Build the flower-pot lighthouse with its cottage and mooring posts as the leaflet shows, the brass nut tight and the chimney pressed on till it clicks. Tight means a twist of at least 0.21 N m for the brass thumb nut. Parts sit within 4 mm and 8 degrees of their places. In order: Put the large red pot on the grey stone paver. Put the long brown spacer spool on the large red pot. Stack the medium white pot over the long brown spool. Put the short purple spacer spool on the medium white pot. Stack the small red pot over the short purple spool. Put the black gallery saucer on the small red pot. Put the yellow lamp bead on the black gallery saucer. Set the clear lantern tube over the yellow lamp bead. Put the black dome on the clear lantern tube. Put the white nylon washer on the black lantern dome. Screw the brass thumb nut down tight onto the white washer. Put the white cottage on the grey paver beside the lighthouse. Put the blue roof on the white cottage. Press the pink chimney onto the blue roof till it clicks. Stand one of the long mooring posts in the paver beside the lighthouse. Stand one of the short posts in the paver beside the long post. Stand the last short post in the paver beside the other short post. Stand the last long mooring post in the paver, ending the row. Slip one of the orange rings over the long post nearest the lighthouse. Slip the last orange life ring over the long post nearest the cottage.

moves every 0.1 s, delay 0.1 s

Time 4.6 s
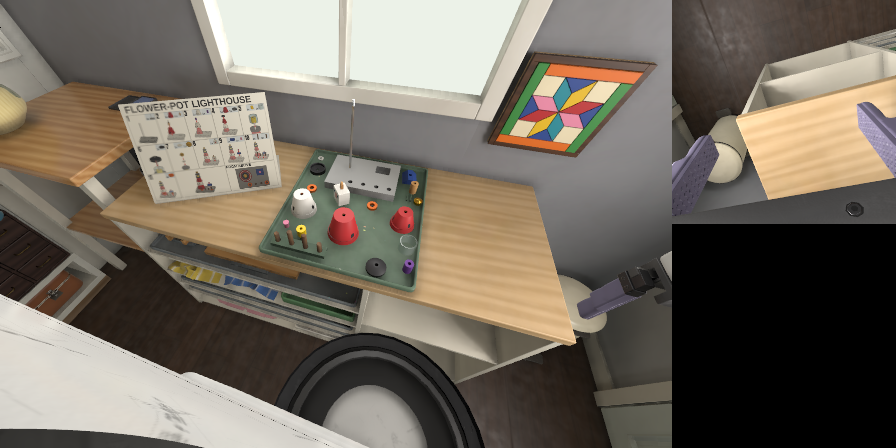C550 R594579279499600500405499531110e571544195

hold
Re503507500
Re509517503
Re512524505
Re510520505
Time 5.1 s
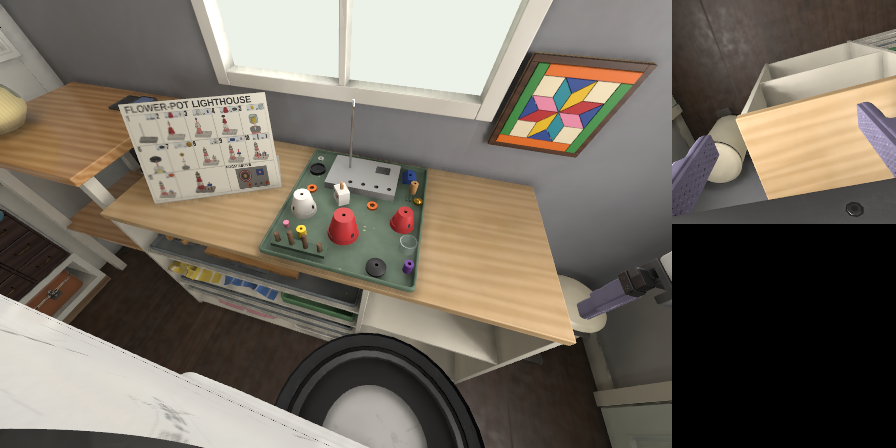C550 R594579279499600500405499531110e572548196

hold
hold
hold
hold
B501504499
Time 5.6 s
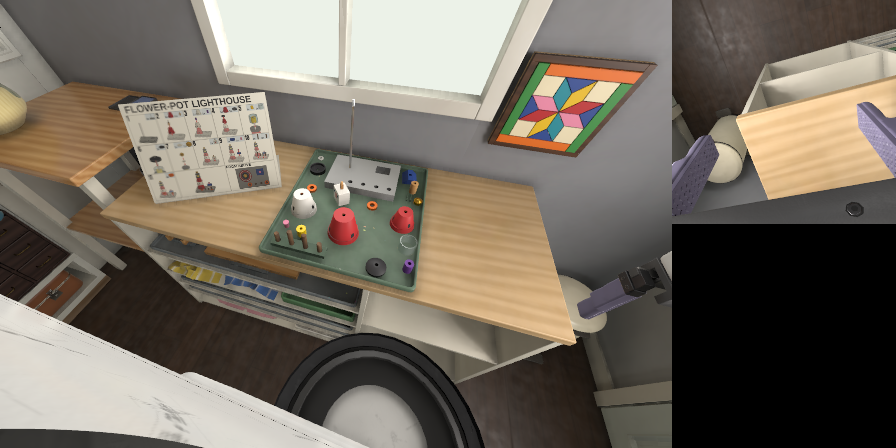C550 R594579279499600500405499531110e575553197

B503510498
B505517498
B506524497
B508529496
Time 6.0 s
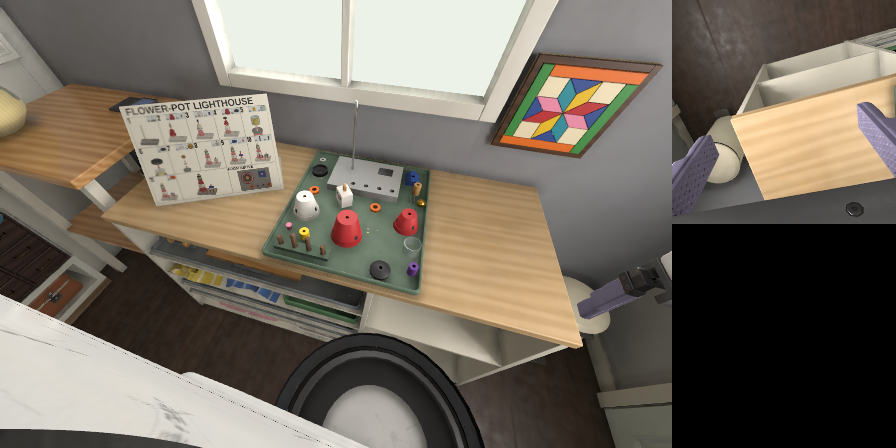C550 R594579279499600500405499531110e576553196

B509534495
B510537494
B511540494
B511540494
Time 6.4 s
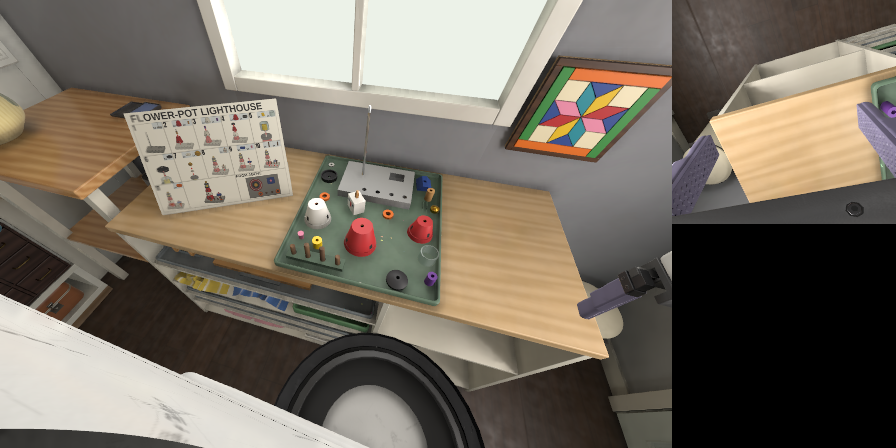C550 R594579279499600500405499531110e577552196

B511540494
B510538494
B510535494
B509531495
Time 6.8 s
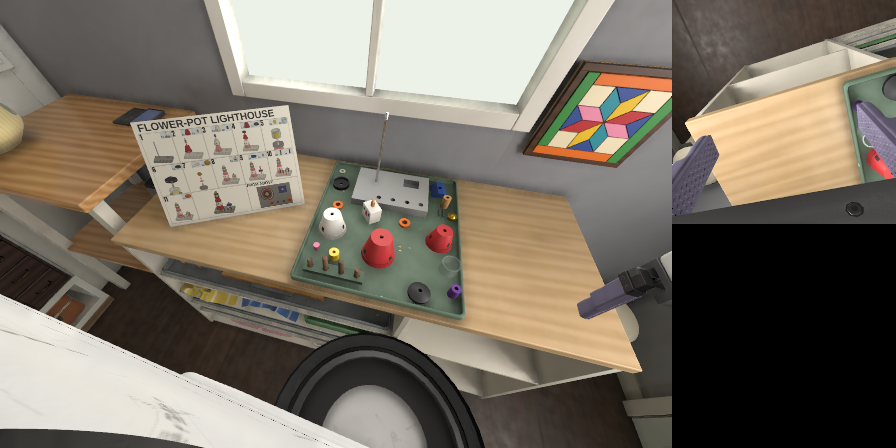C550 R594579279499600500405499531110e577552196

B507526496
B505520497
B503513498
hold
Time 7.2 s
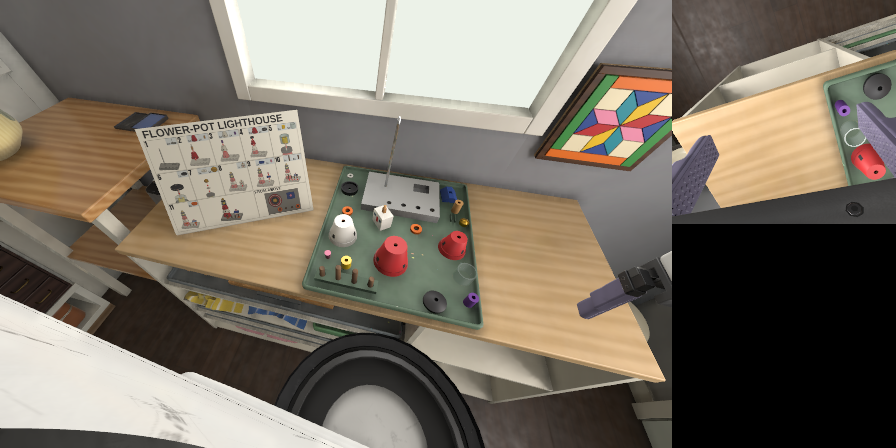C550 R594579279499600500405500531110e576552197

hold
hold
hold
hold
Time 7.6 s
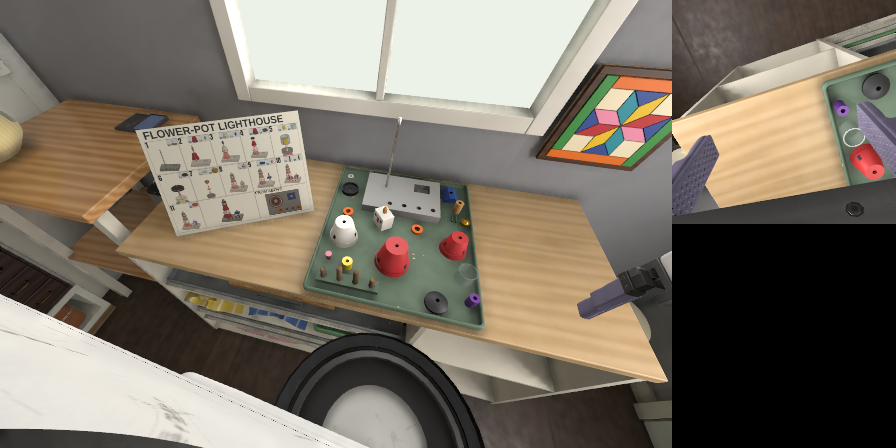C550 R594579279499600500405499531110e575552197

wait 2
R500499500
R500493500e500493500
R500485500e500485500
R500478500e500479500
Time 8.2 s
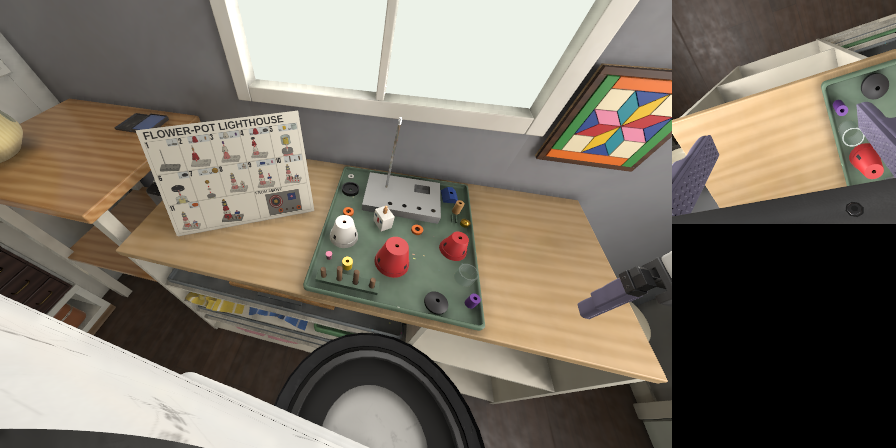C550 R594579279499600500405499531110e575552197

R500474500e500477501
R500476500e500478501
R500480500e500480500
R500482500e500481500
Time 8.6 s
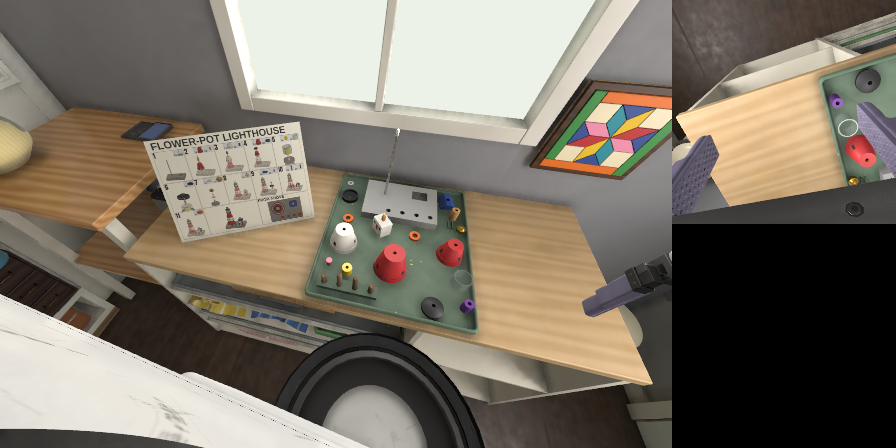C550 R594577279499600500405499531110e575551197

R500482500e500482500
R500485500e500484499
R500492500e500488499
hold
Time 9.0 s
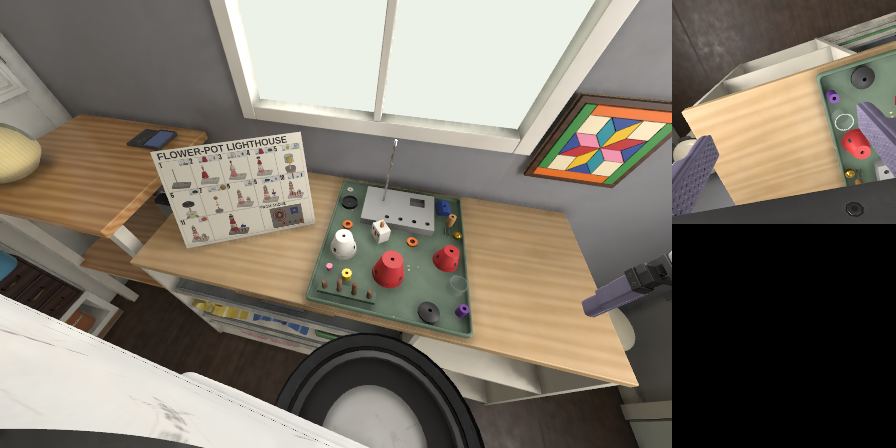C550 R594578279499600500405499531110e575552197

hold
hold
hold
hold
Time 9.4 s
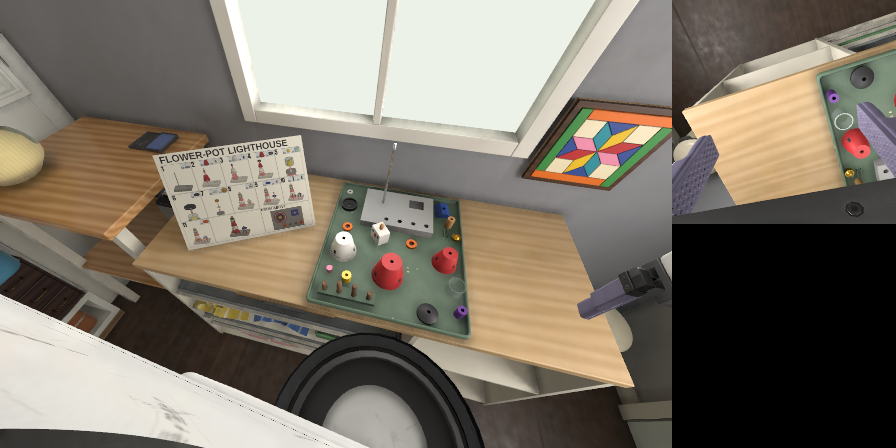C550 R594579279499600500405499531110e575552197

R500500501
R502500504501500499500
R506501509503500497500
R509502515504500495500
R512502521506500493500
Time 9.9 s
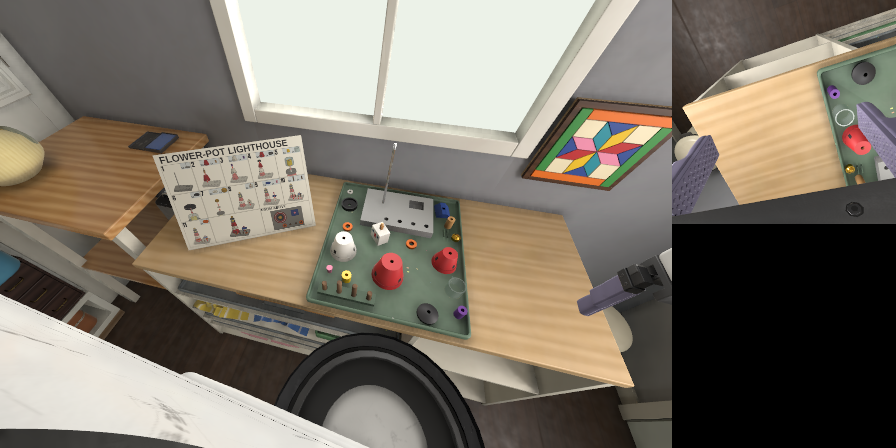C550 R596579281501600502405501531110e576553198

R515502526507499492500
R518501531509499490500e508504510
R520499537511499489500e509504512
R521497543513498487500e510506514
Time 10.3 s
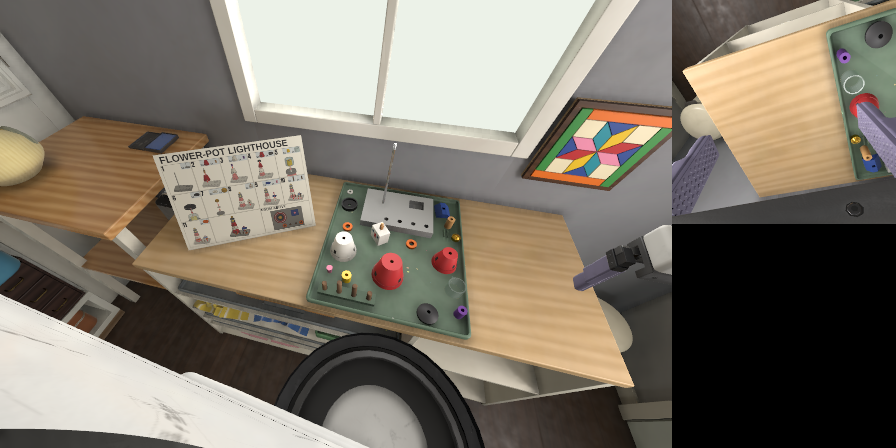C550 R602580292513598512405508531110e579555202

R521495549514497485500e512508518
R521491554516496484500e512510518
R520485559518494483500e513511522
R517480563520493481500e513513524
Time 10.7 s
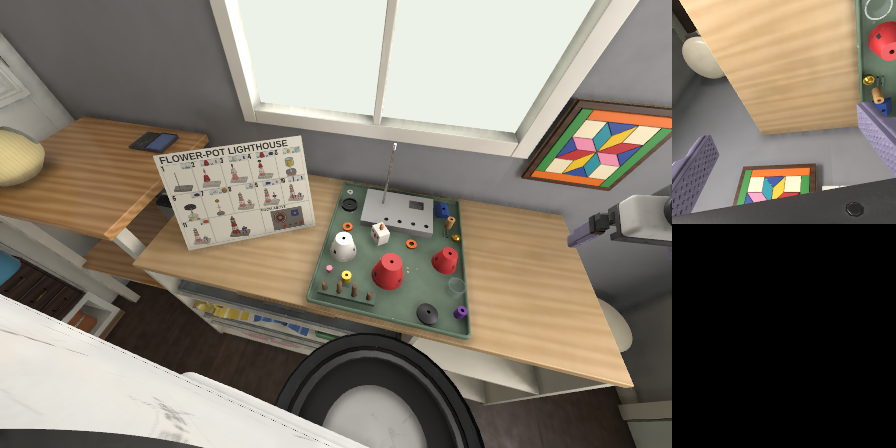C550 R611578312531590532407521531110e584558209

R511474567521492480500e513513525
R505468568522490480500e512512527
R498461568524489479500e510510526
R489456566525487478500e509511527
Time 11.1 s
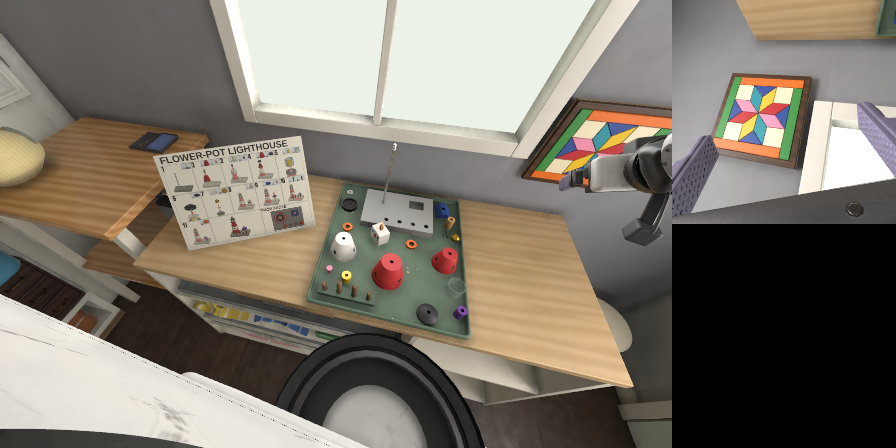C550 R616568340547565560412537529110e589563221

R478450562525485478500e508510527
R468445556526484478500e507509526
R458443548526483478500e506510524
R447443540526480478500e505511523
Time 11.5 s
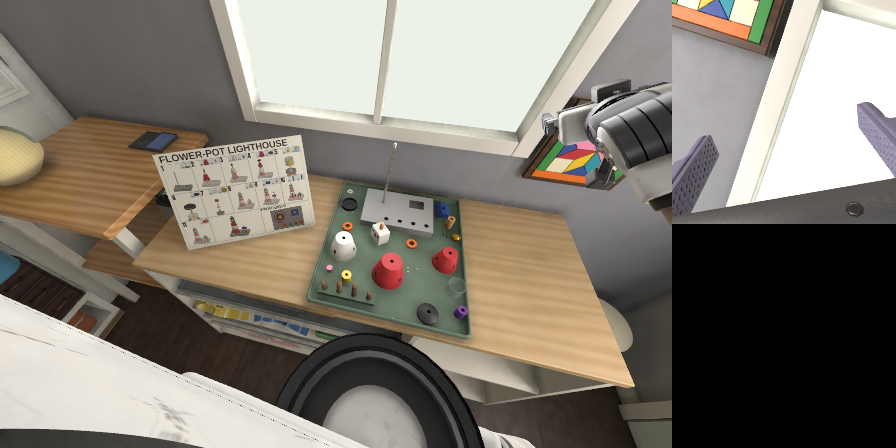C550 R608547367546523586420553528110e593565232

R437447531524478477500e503509523
R427453523522477477500e503506521
R419462515519475477500e502504522
R413471506516473476500e502505519
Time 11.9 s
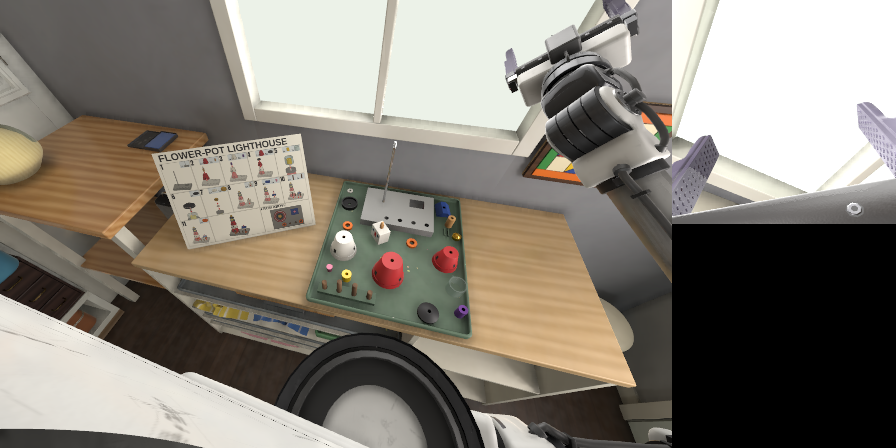C550 R582524381517479596431567527110e594567242

R410487499513472475500e501506519
R410500495509472474500e500504521
R413514491505474472500
R419526488502475471500e500506521
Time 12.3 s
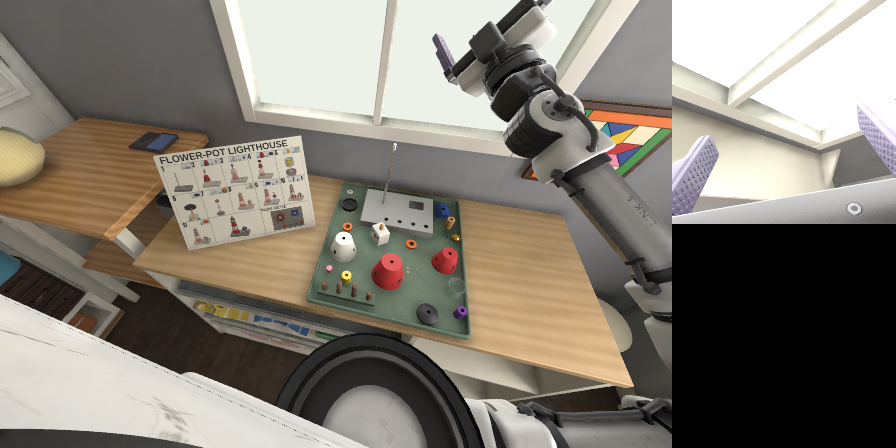C550 R544517381469463588450585518110e595569251

R427537486500477471500e499505521
R438547487497481470500e499503519
R449553488495484469500e499502518
R463557492494488468500e498501519
